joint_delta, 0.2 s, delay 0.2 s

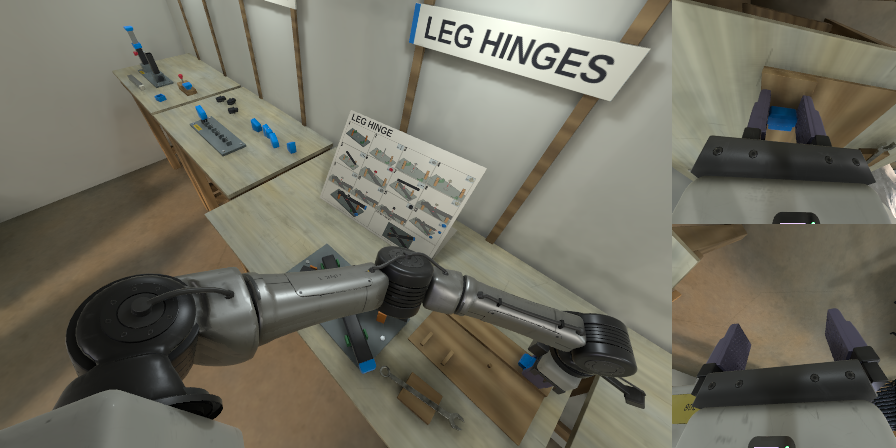R joints -34 95 48 141 103 -96 55, 299 -359 257, 0 0 -100, 0 -100 0, 94. L joints 65 8 -70 57 61 -89 -25, 634 44 19, 0 0 -100, -94 -34 0, 33. Torso joints 259. Base. Head 68 49. Camera 189 72 646, 25 61 -75, 93 -37 0

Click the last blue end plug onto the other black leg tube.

R500500500501501500501500 L501564498619522464580467 E499500
